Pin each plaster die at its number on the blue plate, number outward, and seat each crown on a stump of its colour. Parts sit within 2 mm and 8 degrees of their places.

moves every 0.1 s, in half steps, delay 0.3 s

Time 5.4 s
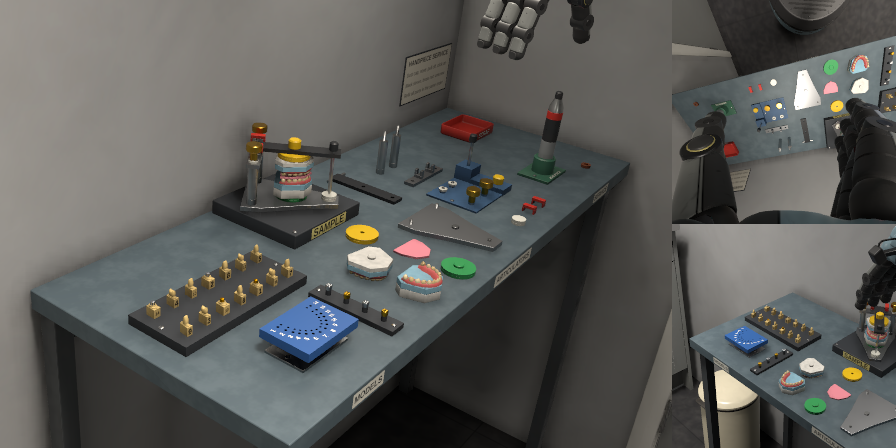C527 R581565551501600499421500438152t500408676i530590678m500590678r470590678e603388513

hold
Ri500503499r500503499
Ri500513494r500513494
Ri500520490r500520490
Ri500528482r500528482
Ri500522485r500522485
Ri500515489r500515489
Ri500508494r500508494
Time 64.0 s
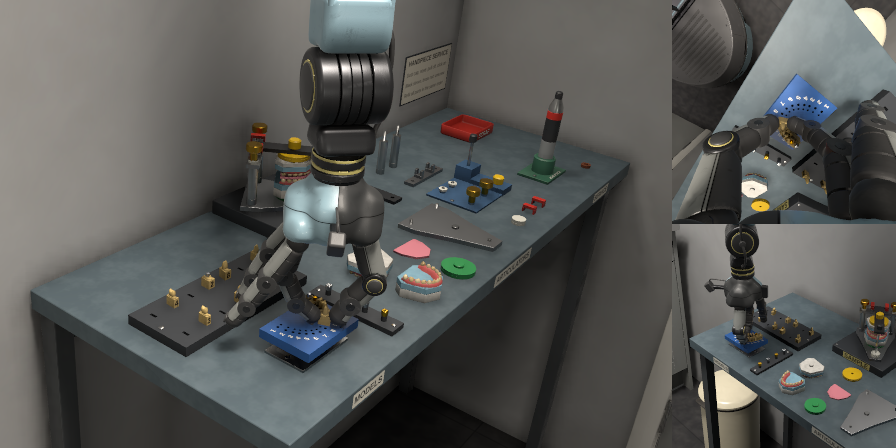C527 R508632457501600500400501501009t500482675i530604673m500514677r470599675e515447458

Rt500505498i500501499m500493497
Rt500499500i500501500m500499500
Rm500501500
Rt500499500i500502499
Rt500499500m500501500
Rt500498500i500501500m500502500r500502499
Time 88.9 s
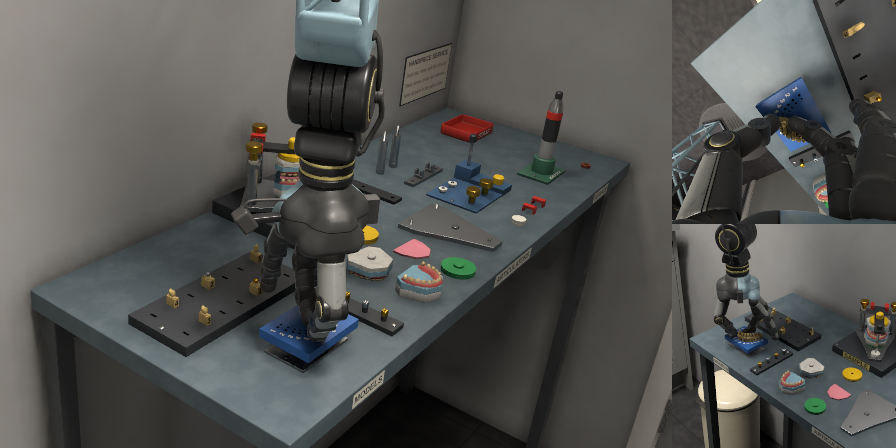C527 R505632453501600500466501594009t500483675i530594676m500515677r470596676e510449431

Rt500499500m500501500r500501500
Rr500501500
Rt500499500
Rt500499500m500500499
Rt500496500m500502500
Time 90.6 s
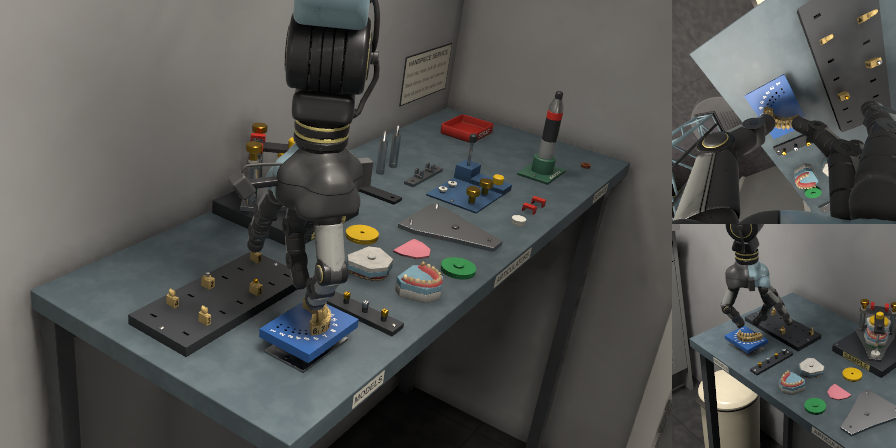C527 R499623465501600500453500588022t500476675i530613666m500521678r470613666e511445431

R448514613501460501500r500503497e499550554
R455526600501468501500e500560555
R472544565501480501500i500503497e501560545
R487556529i500503497e501558528
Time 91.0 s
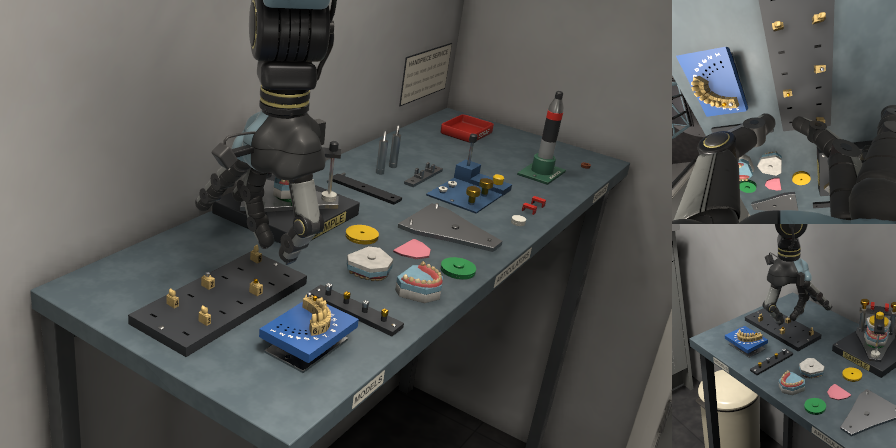C527 R488624490502600499426501567023t500476676i530624657m500522678r470623658e510455441

R496550504e500542511
R500534497i500505496e497526509
R501514499500500503500e499506507
Ri500504496
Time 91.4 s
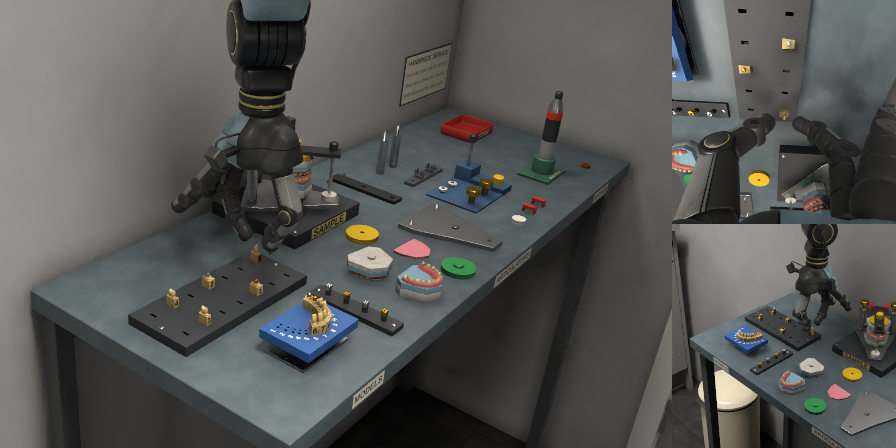C527 R483634501502600500418502558023t500476676i530621660m500522678r470624657e510467447

Ri500501499
hold
Rt500502500m500499501
R499502501t500505500m500496501
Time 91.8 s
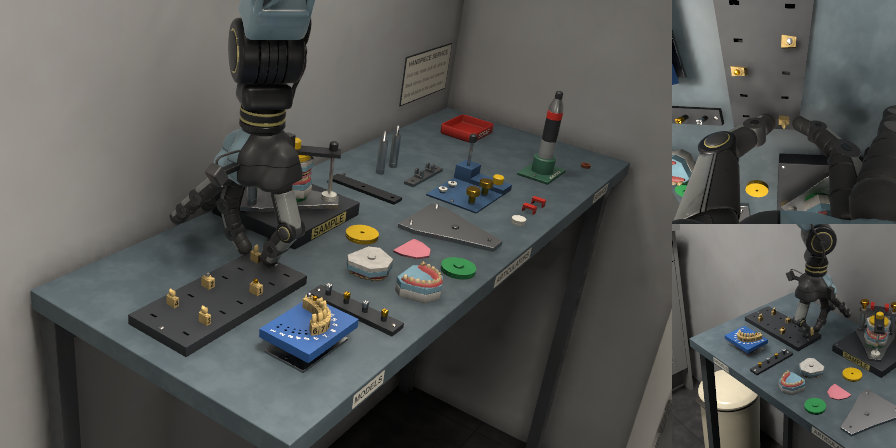C527 R483636501501600500418501558023t500476676i530625656m500522678r470624657e510468448

hold
R499500501t500506500m500494500
Rt500506500m500494500
Rt500505500m500494500
Rt500503499m500496498
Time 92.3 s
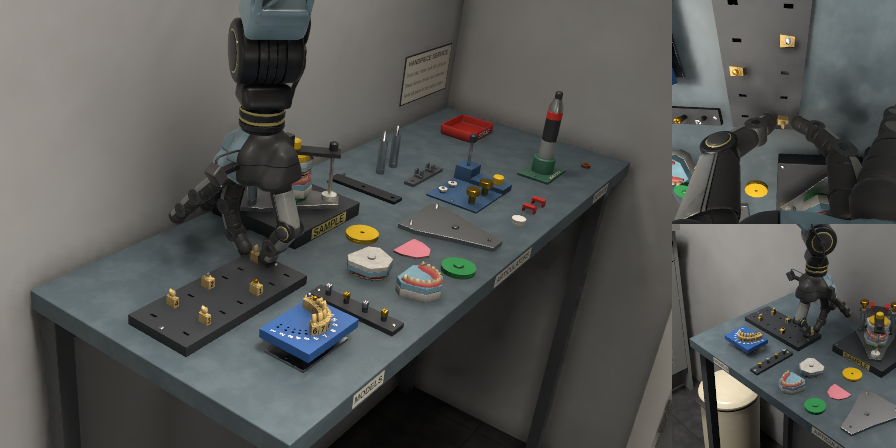C527 R483636501501600500418501558016t500479676i530625657m500519678r470624657e510468448

R500502500t500506497i500495504m500489495r500495504
Rt500511495i500493506m500482492r500493506
Rt500512494i500493506m500481491r500493506
Rt500513495i500492506m500481492r500492506
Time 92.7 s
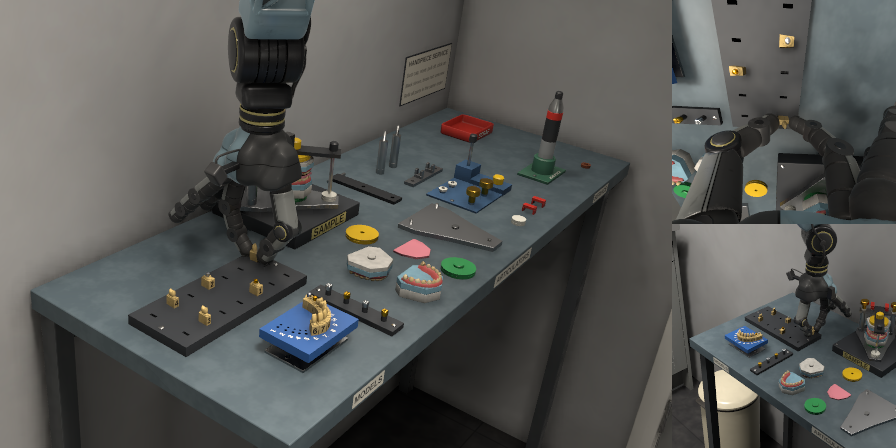C527 R483636501501600500418501558011t500482676i530625657m500516679r470624657e510468448

R500496500t500512495i500492506r500492506
R500490500i500492506r500492506
R500486500i500492505r500492505
R500484500i500492505r500492505
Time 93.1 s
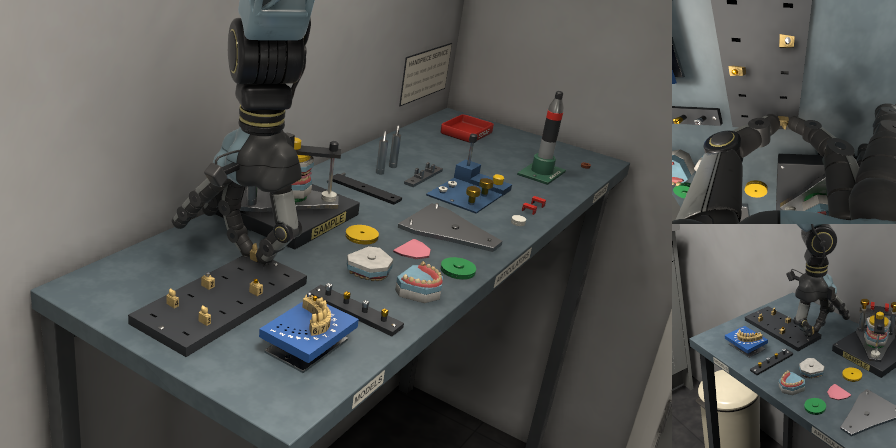C527 R483636501501600500418501558009t500483675i530616664m500515678r470616664e510468448

R500468500500504500500i500492505r500492505
R503450497500512500500i500492505r500492505
R511432477500524500500i500492504r500493504e499438463
R521432451500534500500
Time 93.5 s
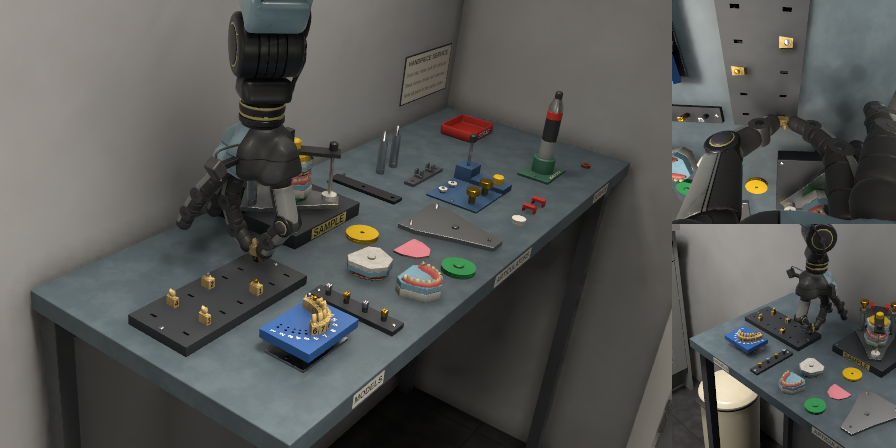C527 R483633501501600500418501558009t500483675i530606670m500515678r470606671e511464448

R529454420500546500500
R538482398499552499500i500497501e498462426
R545500388500556497500e498476424
R543500387500556497500e501476429
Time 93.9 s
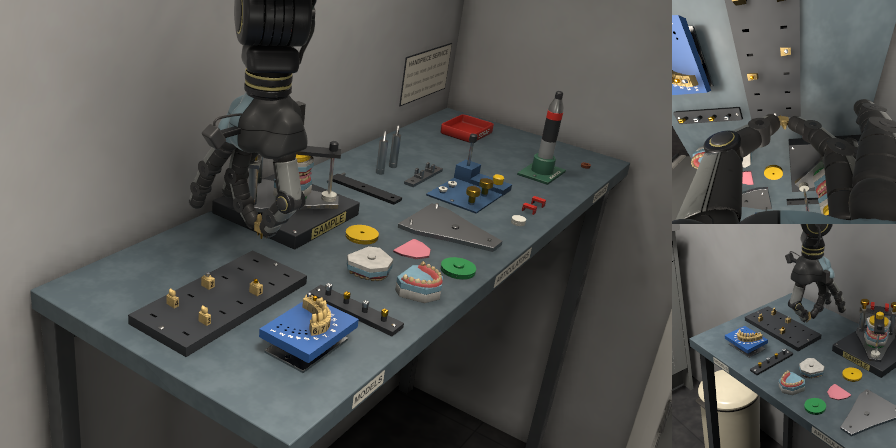C527 R485620495500600500431499573009t500483675i530598675m500515678r470599675e511450439

R545500388500554500500e504474438
R543502393500548500500e505476442
R540508405499538499500e504486457
R532518423499526499500e501502473
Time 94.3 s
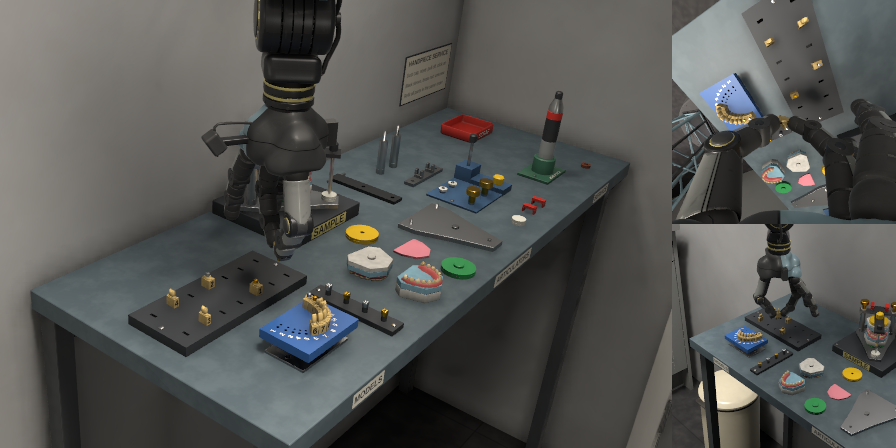C527 R494619472500600500466500594009t500483675i530595676m500515678r470598675e511444425

R518530457499512499500
R509536484
R504532501
R501524501
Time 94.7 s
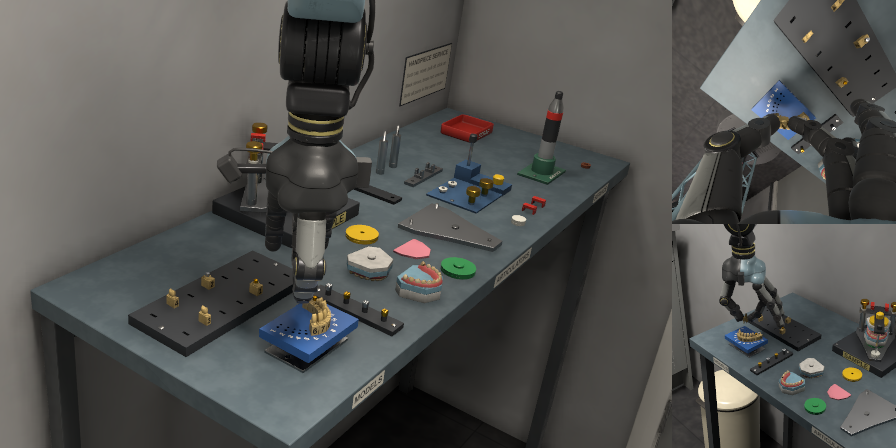C527 R501622453500600500491500600009t500483675i530595676m500515678r470598675e511443418

R501512501
hold
hold
hold
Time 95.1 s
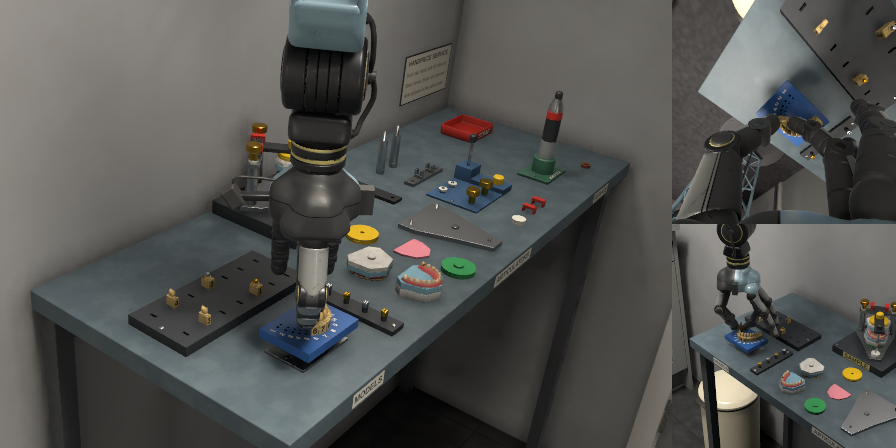C527 R502628453501600500491500600009t500483675i530595676m500515678r470598675e510448420

hold
R503502503
R504504504
R506506503
R503508500
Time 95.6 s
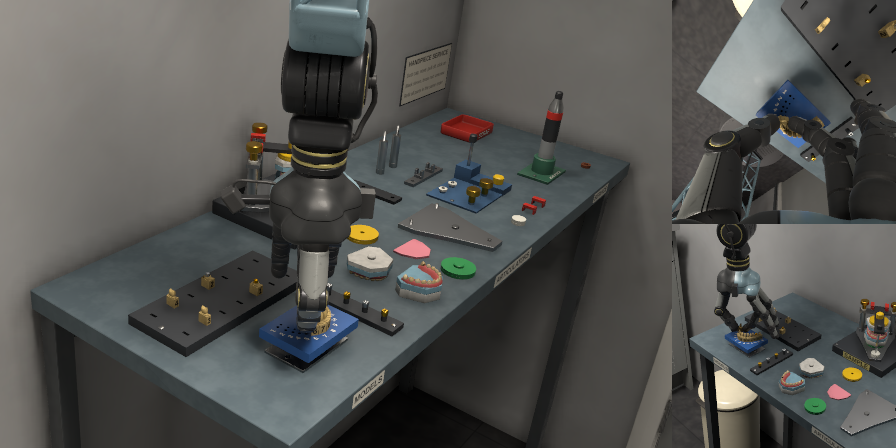C527 R502628453501600500491500600009t500483675i530595676m500515678r470598675e510448420

R501510499
R500510500
R500510500
R500508500e498512496
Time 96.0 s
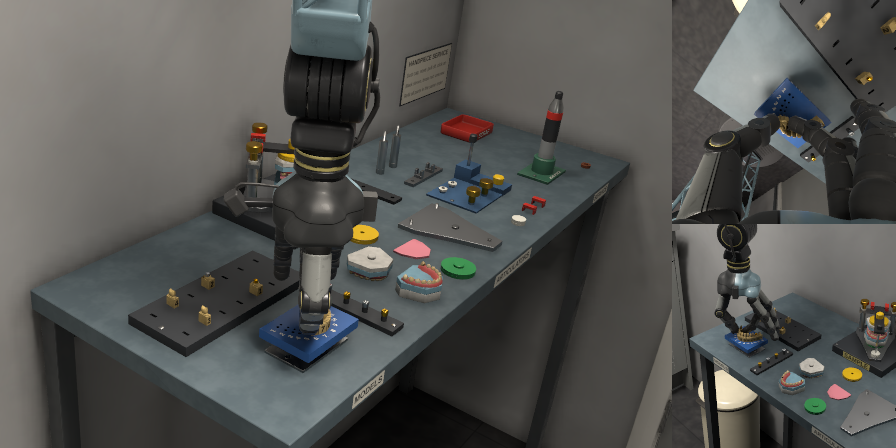C527 R503630453501600500491500600009t500483675i530595676m500515678r470598675e510450421

R500496500e500498500
hold
hold
hold
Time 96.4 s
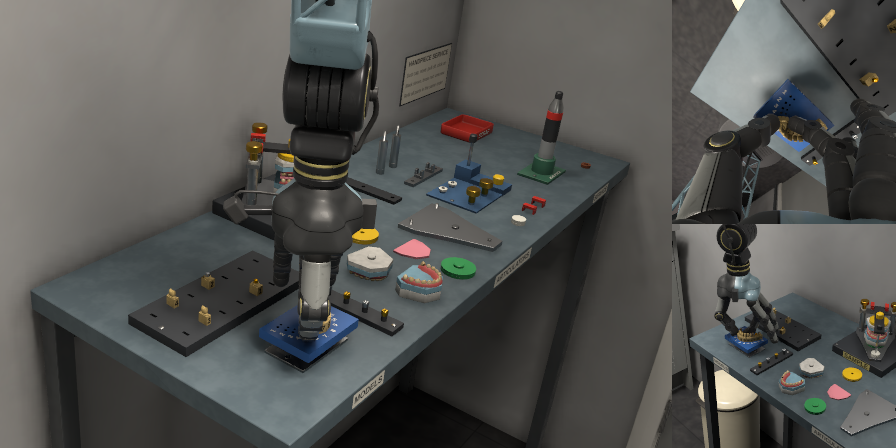C527 R503631453501600500490500600009t500483675i530595676m500515678r470598675e510451421

hold
hold
R501500501
R501502501
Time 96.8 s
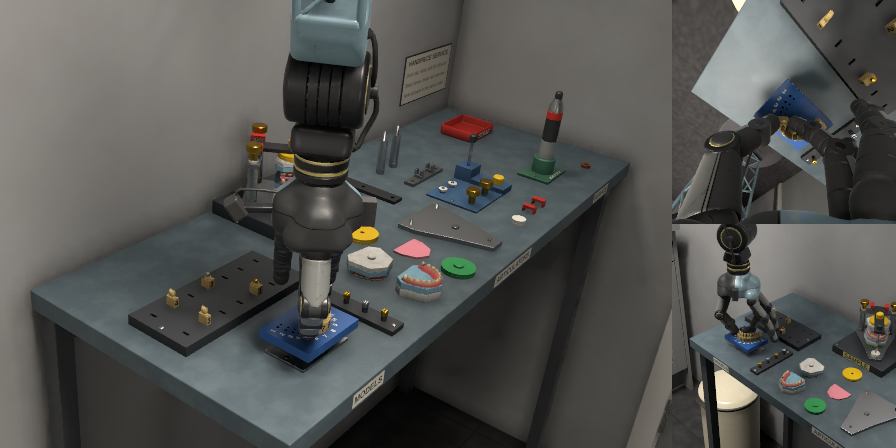C527 R503631453501600500491500600009t500483675i530595676m500515678r470598675e510450421

hold
R500502500
R500502500
R500504500
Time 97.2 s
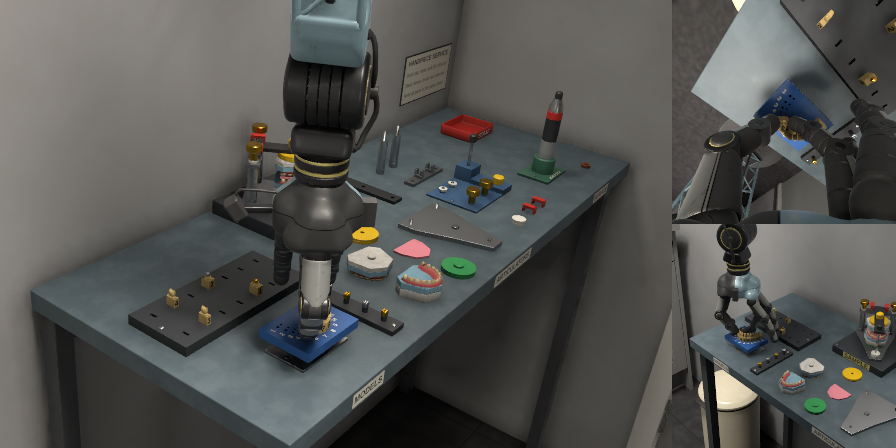C527 R503631453501600500491500600009t500483675i530595676m500515678r470598675e510451421

hold
hold
hold
hold
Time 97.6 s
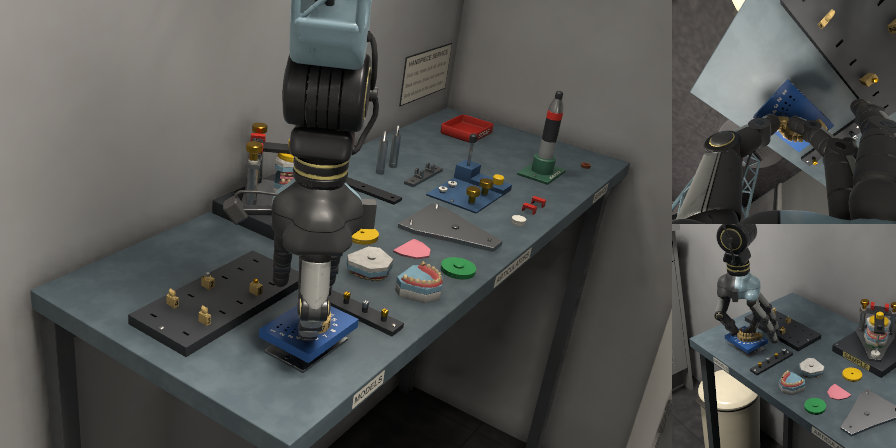C527 R503631453501600500491500600009t500483675i530595676m500515678r470598675e510451422

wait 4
R501500501t500506498m500490496
Rt500499500m500499500
Rm500501500
hold
Rt500499500m500501500
Rm500501500
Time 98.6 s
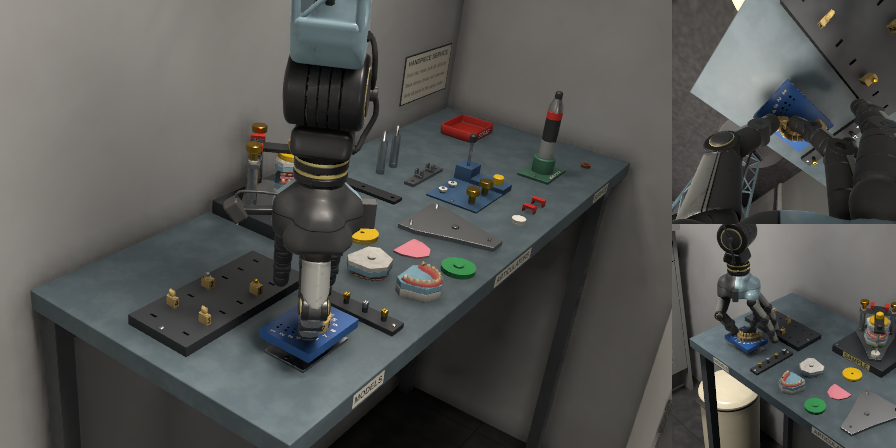C527 R503631453501600500491500600012t500481676i530595676m500516678r470598675e510451422

Rt500495500i500502499m500505500r500502499
Rt500494500i500515492m500506500r500514492
Rt500493500i500520489r500516490
Rt500494500i500520488m500504500r500515490
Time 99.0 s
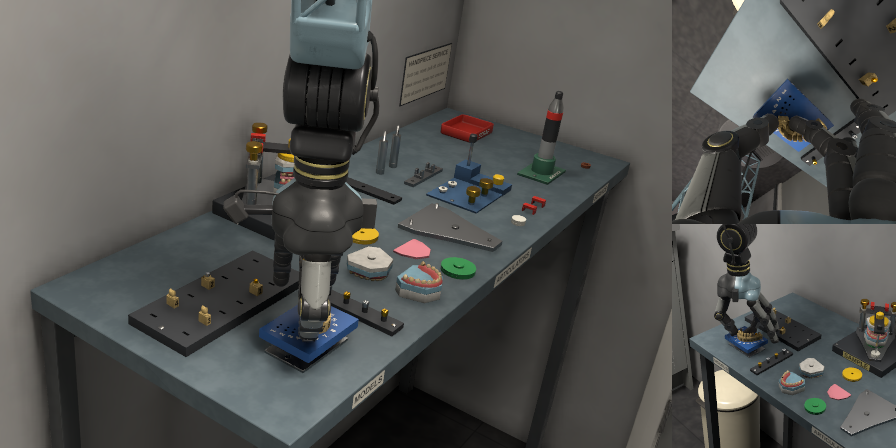C527 R503631453501600500491500600015t500480676i530595676m500518678r470598675e510451422

R500486500i500515489r500512491
R500462500i500510492r500511491
R478452509500488500500i500507493r500509492e508464471
R440462523500468500500t500505499i500502498m500492498r500503497e503494456
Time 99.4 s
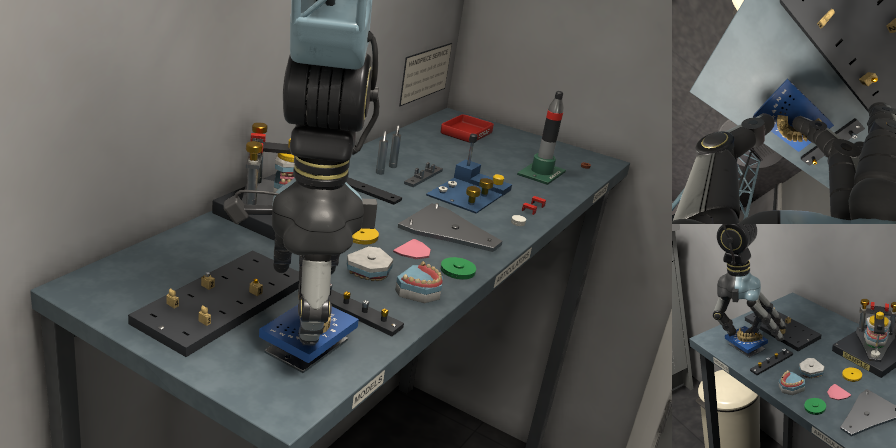C527 R503631453501600500490500600027t500473675i530617663m500523678r470616664e510450422

R408482531500450500500t500501500i500501499m500499500r500503498e499518458
R392496536500438500500e495536476
R391504540500432500500t500504499i500503497m500494498r500499501e493548493
R388504543501430501500t500500501i500504496m500501501r500500499e492552509
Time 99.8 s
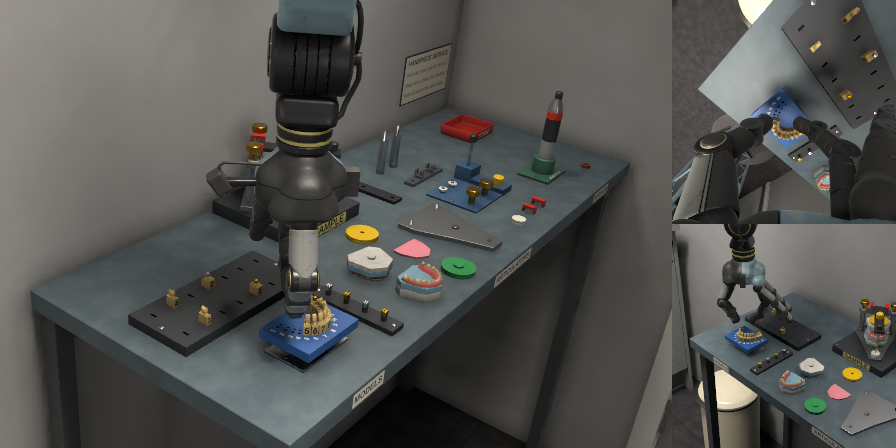C527 R492623457500600500471500596022t500475675i530620661m500520677r470623658e510447415

R394512540501436501500t500501500i500503497m500498500r500499500e492556520
R403526536501448501500t500500501i500503497m500504501r500502499e492566526
R429540526500466503500e495566526
R464550512500484503500
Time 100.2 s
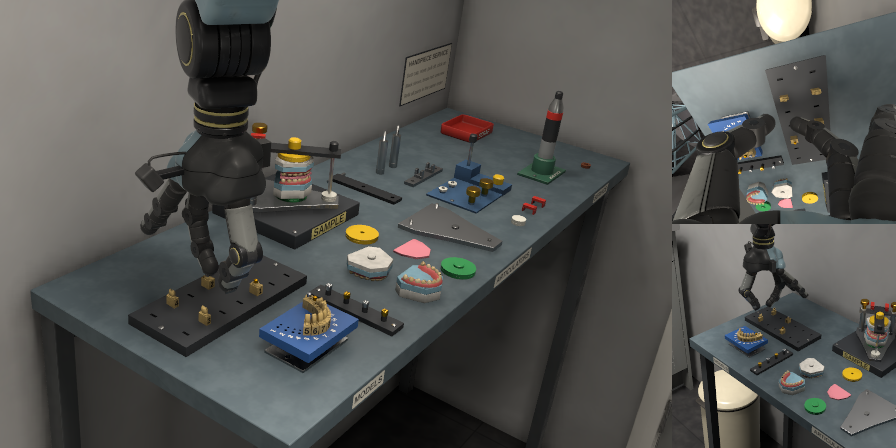C527 R469624465502600500429501570021t500475675i530620661m500520678r470623658e509459415

R492550503i500503497
R500538500i500503497
R501522501i500503497
Ri500507494
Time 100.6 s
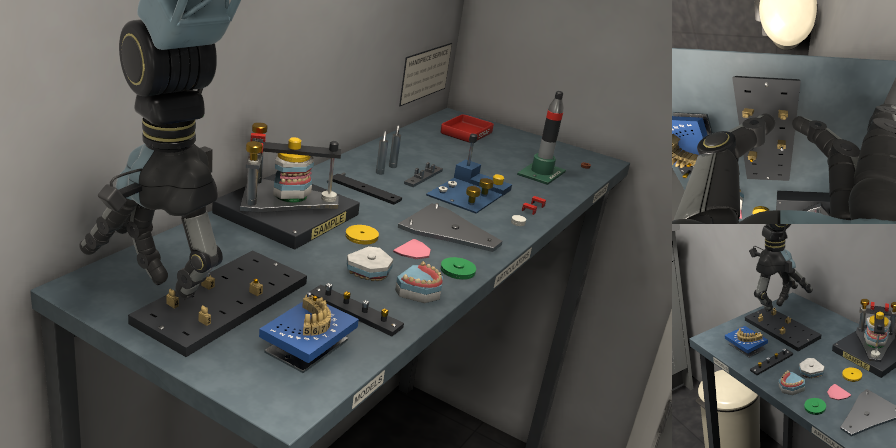C527 R460634468502600500418501557023t500476676i530619662m500522678r470625657e508472419

R501502499
Ri500507494
hold
Rt500503500m500497500
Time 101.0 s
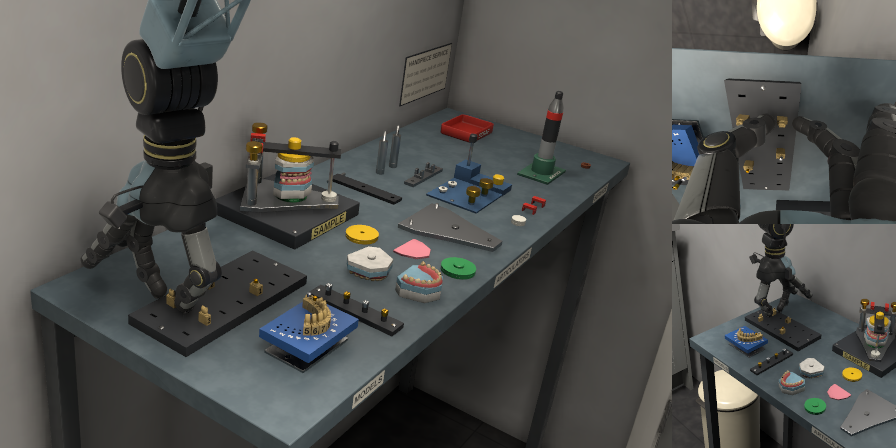C527 R460636469501600500418500558023t500476676i530622660m500522678r470625657e508474420

R501502499t500505500m500496500
Rm500496500
Rt500505500m500496500
Rt500505500m500496500
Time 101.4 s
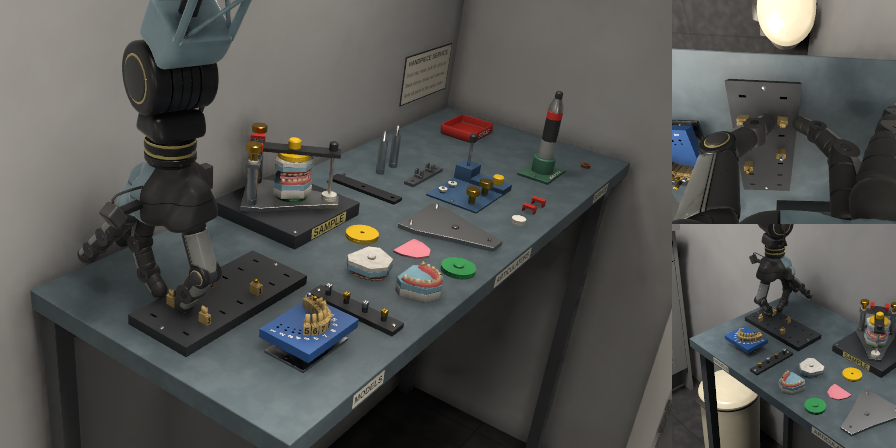C527 R460636468501600500418500558019t500477676i530625657m500520678r470625657e508474420

Rt500505500m500496500
Rt500501500m500499500
Rt500504498i500499501m500493497r500497502
Rt500509496i500495505m500486494r500493506
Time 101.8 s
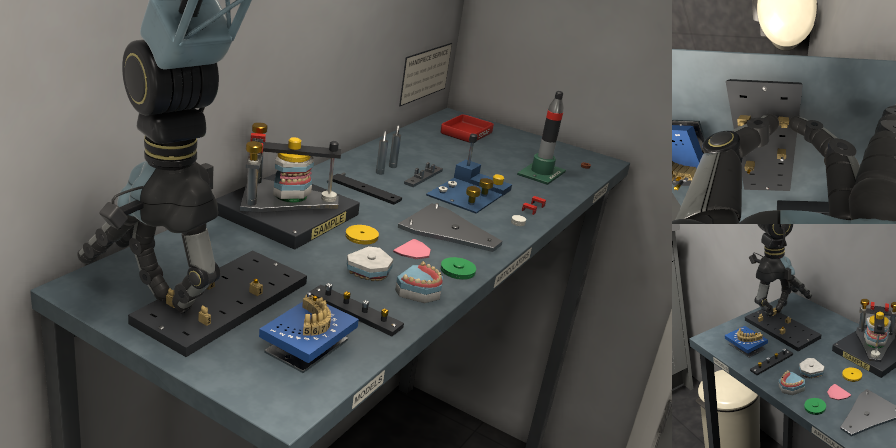C527 R460636468501600500418501558012t500481676i530625657m500517678r470625657e508474420

Rt500512495i500491508m500481492r500493506
R501498501i500491507r500492506
R501494501i500492506r500492506
R500490500t500512495i500492506r500492506
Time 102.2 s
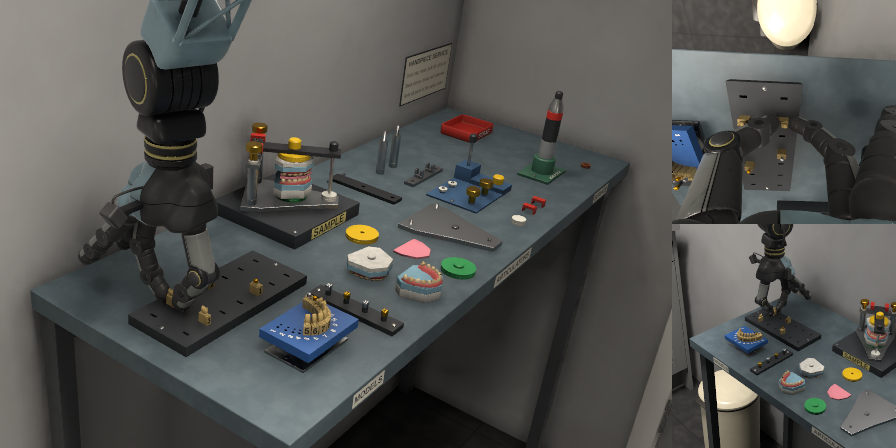C527 R460636468501600500418501558010t500482675i530620661m500515677r470620661e508474420

R500486500i500492505r500492505
R500472500500504500500i500492505r500492505
R500450500500514500500i500494504r500492505
R517434494500532500500i500493504r500492505e503438473
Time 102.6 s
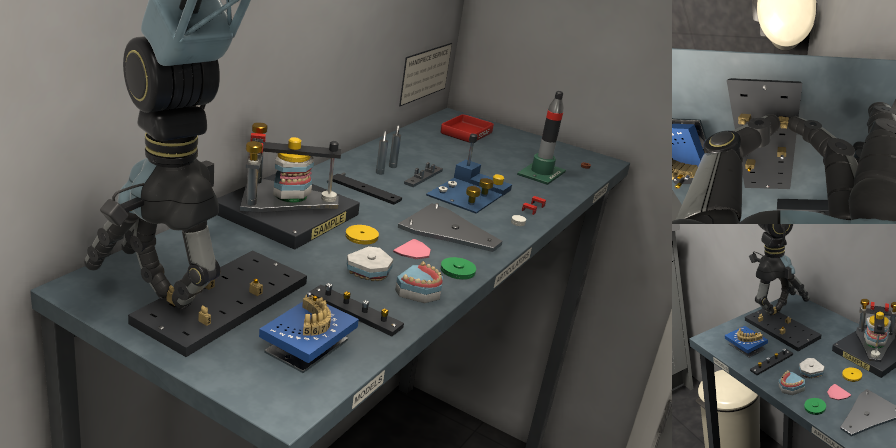C527 R460635468501600500418500558009t500482675i530611668m500515677r470610668e508472420

R548430482500552500500r500492504e506428459
R577446471499566499500i500497502r500495502e510428454
R595472463499574499500i500497501r500497501e510442463
R605494459499576499500r500496501e509456470
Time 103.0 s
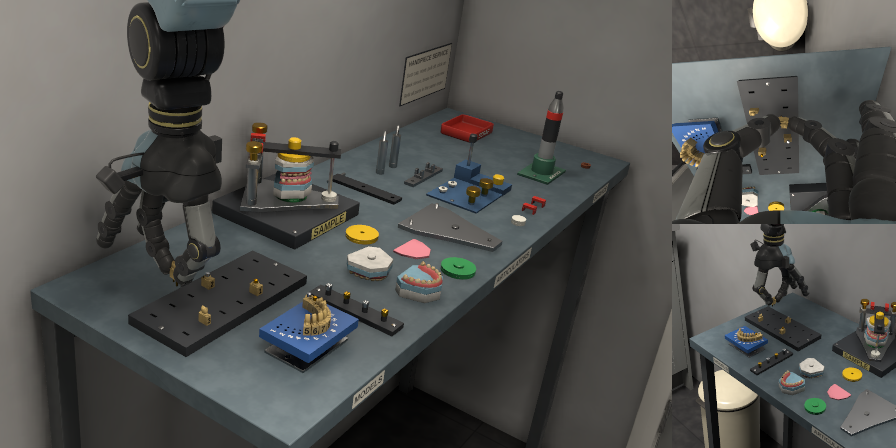C527 R464623467500600500433500574009t500483675i530602673m500515677r470601674e509460415

R609502457500576497500
R606506460500568497500i500497501
R598514463500554500500i500496502e504476507
R571524474500536500500e500496508
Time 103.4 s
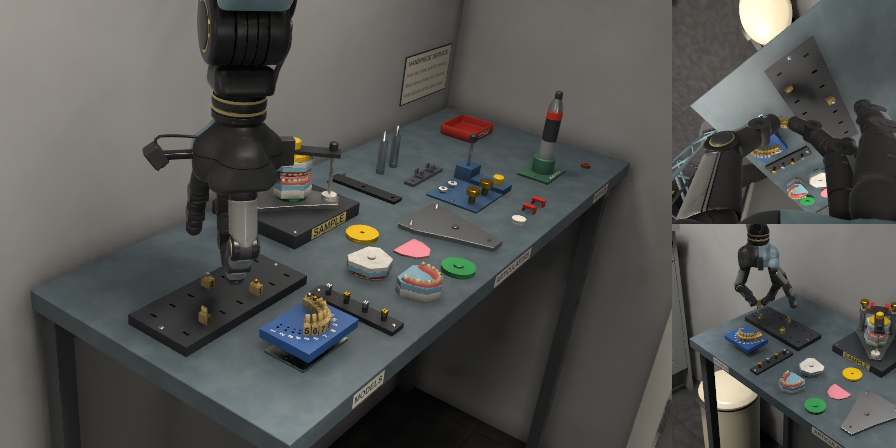C527 R485619459500600500482500598009t500483675i530599675m500515677r470595676e511448409

R538534486e495520511
R511534497e493528510
R501530501e495528506
R503518500
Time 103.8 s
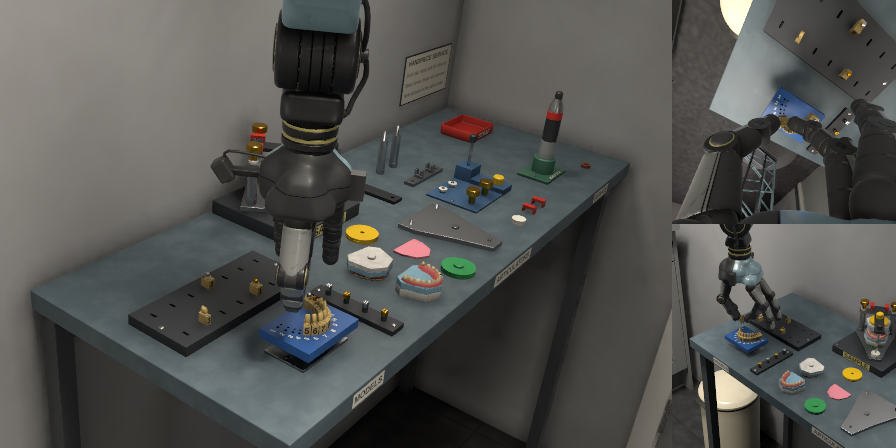C527 R500624453500600500511500599009t500483675i530595676m500515677r470594676e511447411

R501506499
hold
hold
R501500501
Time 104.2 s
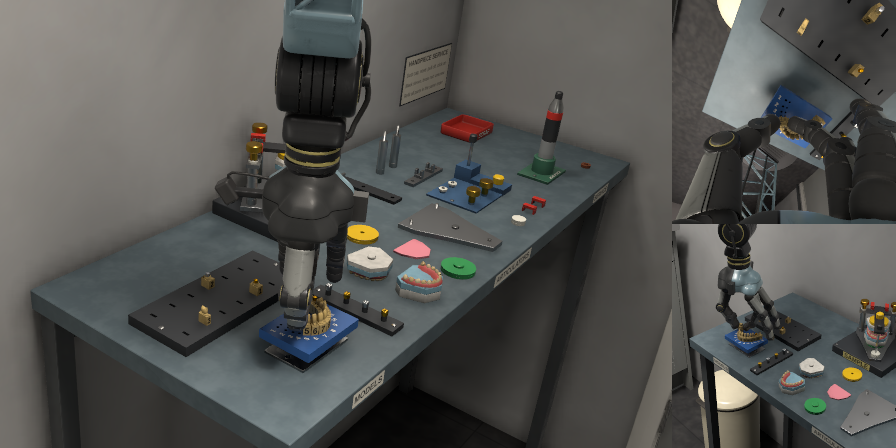C527 R500628453500600500510500600009t500483675i530595676m500515677r470594676e510451412

R503502500
R503504500
R503506500
R503508500
R503510500
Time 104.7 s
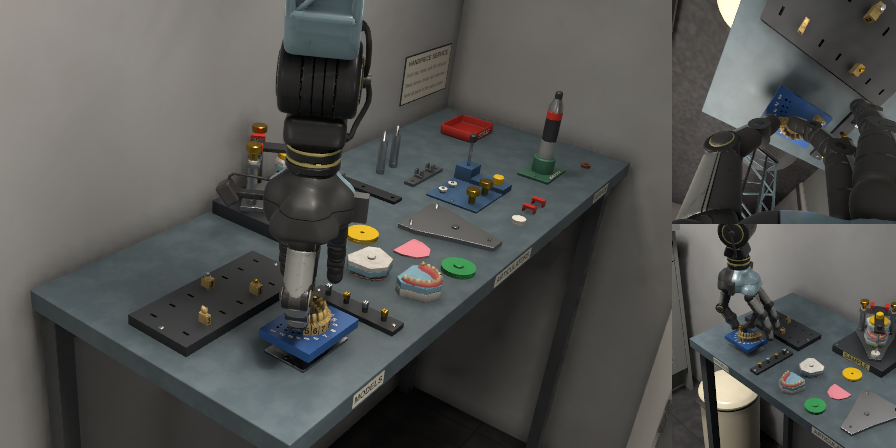C527 R501629453500600500510500600009t500483675i530595676m500515677r470594676e510451412

R500510500
R500510500
R500508500
hold
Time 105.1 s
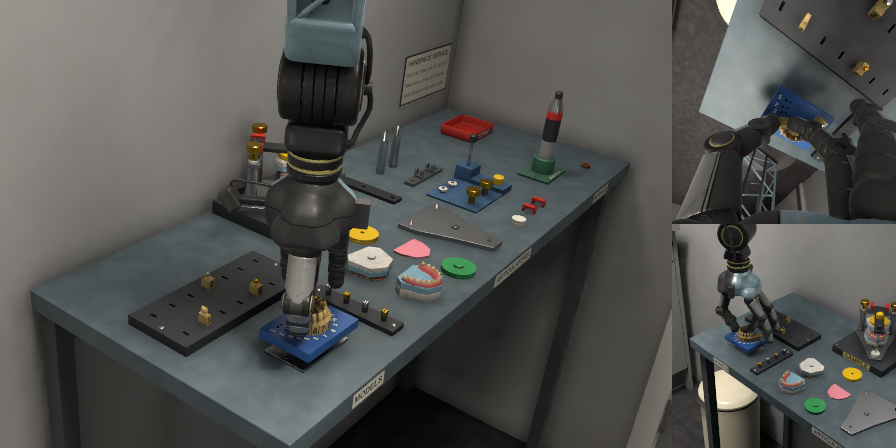C527 R501631453500600500510500600009t500483675i530595676m500515677r470594676e510453413

hold
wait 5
Rt500509497m500486495
R501500501t500503499m500495498
Rt500499500m500500499
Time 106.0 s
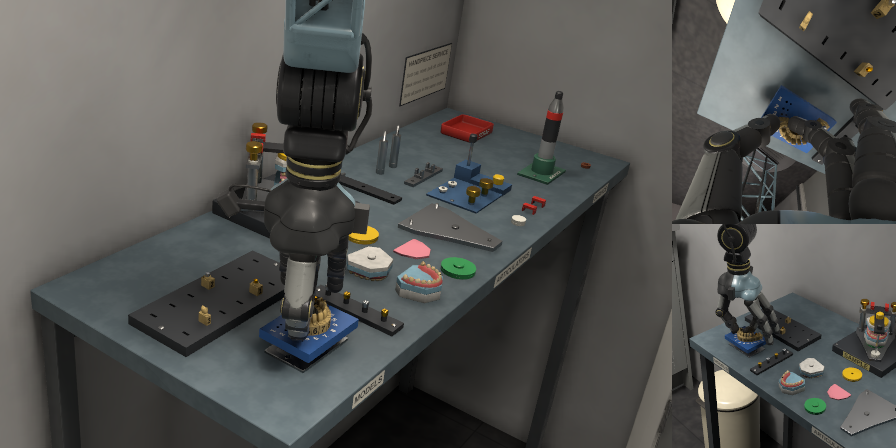C527 R501631453500600500510500600009t500483675i530595676m500515677r470594676e510454413

Rm500501500
R500500500t500499500
Rt500499500m500501500
Rt500497500i500502499m500502500r500502499
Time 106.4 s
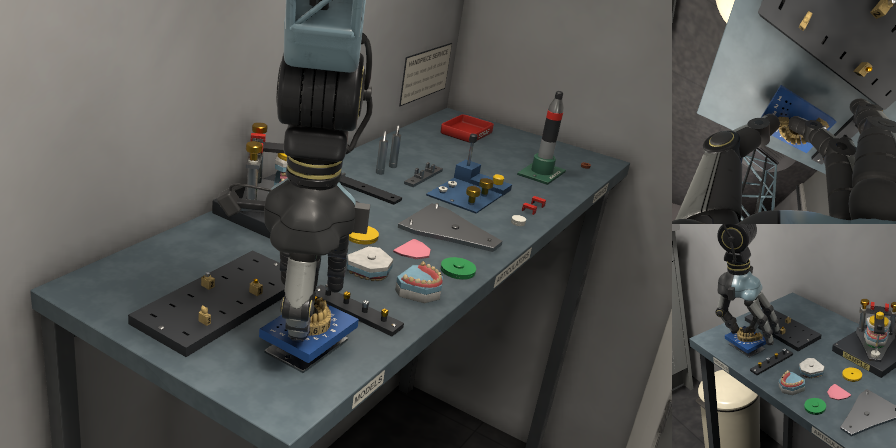C527 R501631453500600500510500600012t500481675i530595676m500517677r470594676e510454413

Rt500495500m500504500
Rm500503500
Rt500496500
R500498500
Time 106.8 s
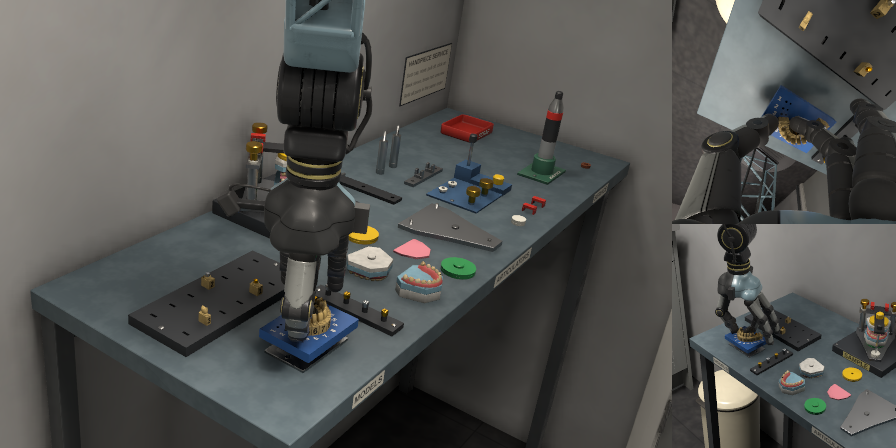C527 R501631453500600500510500600016t500479675i530596676m500519678r470595675e510454413

R500476500
R497454500500494500500i500508496r500509496
R473452508499470499500t500501500i500517490m500501500r500518490
R447470516499446499500i500518489r500518490e502496486
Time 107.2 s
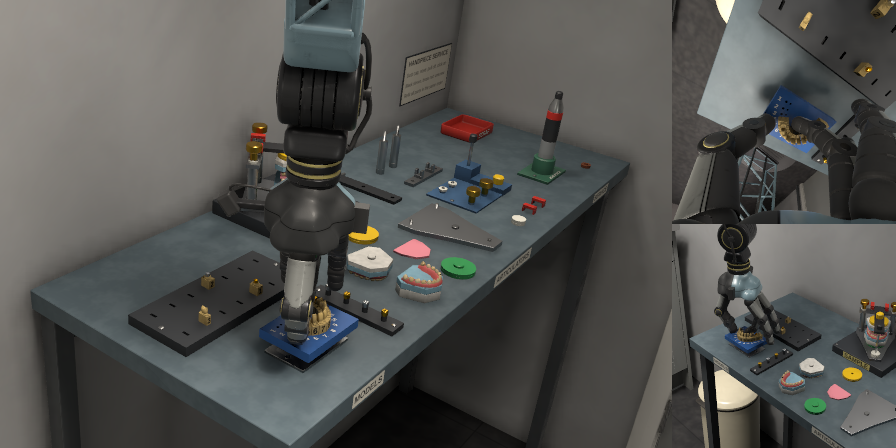C527 R501630453500600500510500600022t500476675i530596676m500521678r470596675e510452413

R430490519499432499500t500500501i500516489r500515490e498518487
R431502518499428499500i500513490r500512491e496528493
R434502518497428500500i500510492r500510492e494530503
R434504518497428500500
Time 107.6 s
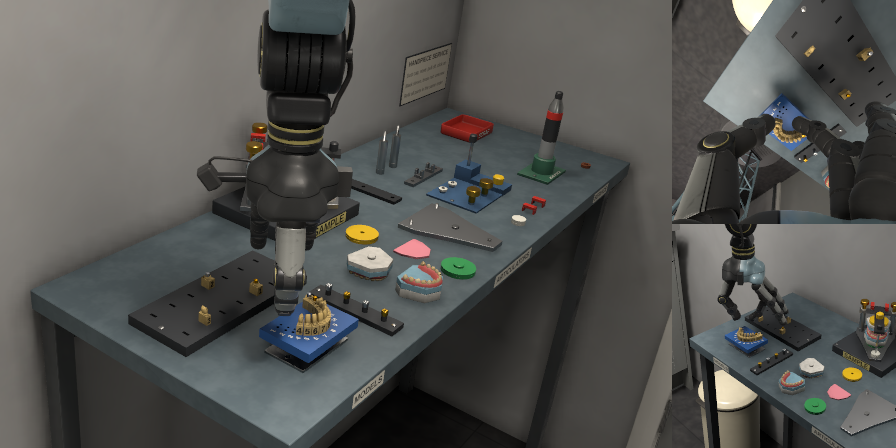C527 R492623455501600499477501597022t500476676i530614665m500522678r470614665e511449411

R433516519499430499500
R431530518499436499500
R452544513500458500500r500501499
R478552506e496554510
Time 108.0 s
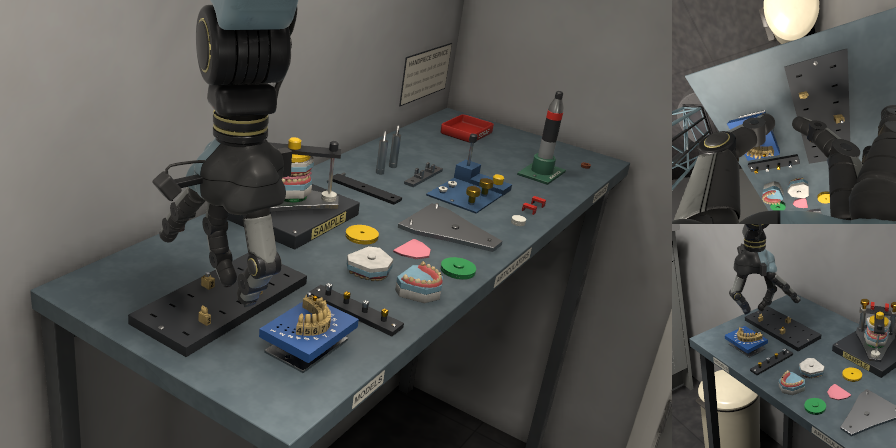C527 R477625459503600498431503572023t500475676i530624658m500522678r470624658e509456412

R497546500e497542509
R503532500e499528504
R501516501
R501506501499500501500
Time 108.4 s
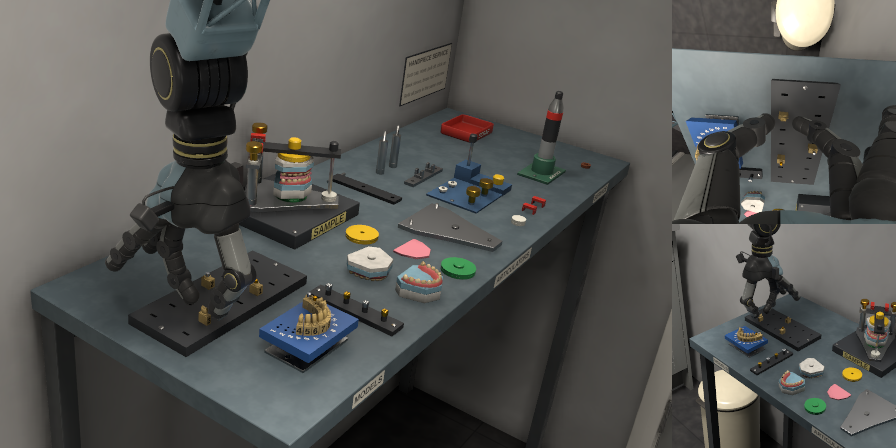C527 R471634460504600499418504558023t500475676i530624657m500522678r470624657e508467414

hold
Rm500501501
Rt500503500m500500501
Rt500506500m500497501
